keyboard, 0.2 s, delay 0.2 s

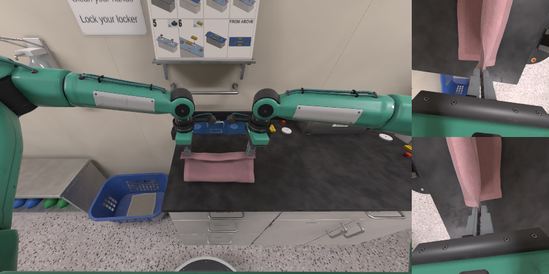R 171 400 362, -1 100 1, 1 -1 100, 4. L -70 398 360, 0 100 0, -1 0 -100, 4. Base. Head 0 41. Camera 538, 0 66 75, 100 0 0

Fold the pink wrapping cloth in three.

R> r5 w12 x4 L> r5 w13 x3
